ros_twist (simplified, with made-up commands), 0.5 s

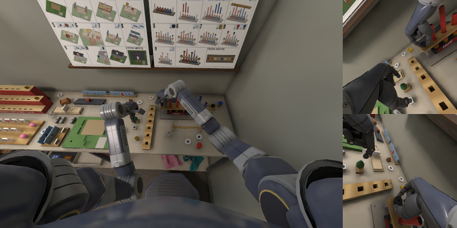R 576 77 114, 1 0 -100, 72 69 0, 12, tips 15 27 124, 15 62 125, 7 45 63, -10 43 56, -22 42 51. L 464 224 134, 0 0 -100, -100 -1 0, 39, tips 15 -9 124, 15 -84 126, 6 -43 75, -10 -40 66, -22 -40 59. Base. Camera 105 3 700, 56 2 -83, 3 -100 0

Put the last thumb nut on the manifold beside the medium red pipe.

right_twist: {linear: {x: 0.000, y: -0.001, z: 0.001}, angular: {x: 0.00, y: 0.00, z: -0.63}}
right_gripper: {position: 0.000}
right_thumb: {thumb_x: 0.000, thumb_y: 0.000, thumb_z: 0.000}
right_index: {index_x: 0.000, index_y: 0.000, index_z: 0.000}
right_middle: {middle_x: 0.000, middle_y: 0.000, middle_z: 0.000}
right_ring: {ring_x: 0.000, ring_y: 0.000, ring_z: 0.000}
right_little: {little_x: 0.000, little_y: 0.000, little_z: 0.000}
left_twist: {linear: {x: 0.000, y: 0.000, z: 0.000}, angular: {x: 0.00, y: 0.00, z: 0.00}}
left_gripper: {position: 0.040}
left_thumb: {thumb_x: 0.000, thumb_y: 0.000, thumb_z: 0.000}
left_index: {index_x: 0.000, index_y: 0.000, index_z: 0.000}
left_middle: {middle_x: 0.000, middle_y: 0.000, middle_z: 0.000}
left_ring: {ring_x: 0.000, ring_y: 0.000, ring_z: 0.000}
left_little: {little_x: 0.000, little_y: 0.000, little_z: 0.000}
cmd_vel: {linear: {x: 0.000, y: 0.000}, angular: {z: 0.000}}
